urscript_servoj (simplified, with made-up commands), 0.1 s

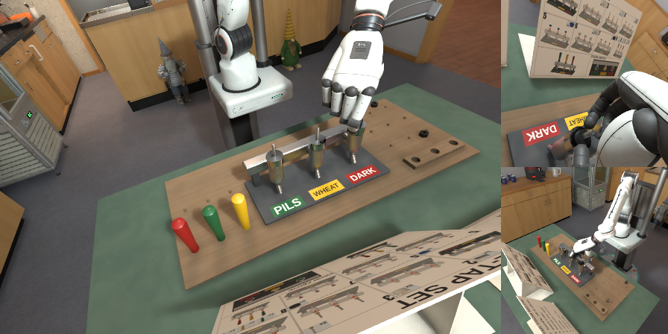R joints -22 16 102 -61 67 75, 645 103 149, 0 0 -100, 65 -76 1, 14, tips 24 41 155, 24 92 157, 9 62 103, -14 57 88, -31 56 81. Torso joints 462. Base. Camera 1019 -262 518, -69 16 -70, 36 92 -14
servoj([-0.3775, 0.2716, 1.7750, -1.0704, 1.1715, 1.3073])
rq_move(228)
set_thumb([0.024, 0.041, 0.155])
set_index([0.024, 0.092, 0.157])
set_middle([0.009, 0.062, 0.103])
set_ring([-0.014, 0.057, 0.088])
set_little([-0.031, 0.056, 0.081])
set_torso([0.462])
set_base([0.000, 0.000, 0.0000])

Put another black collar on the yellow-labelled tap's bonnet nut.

servoj([-0.3772, 0.2606, 1.7588, -1.0668, 1.1953, 1.2776])
rq_move(224)
set_thumb([0.024, 0.040, 0.155])
set_index([0.024, 0.093, 0.157])
set_middle([0.009, 0.061, 0.105])
set_ring([-0.014, 0.057, 0.091])
set_little([-0.030, 0.056, 0.083])
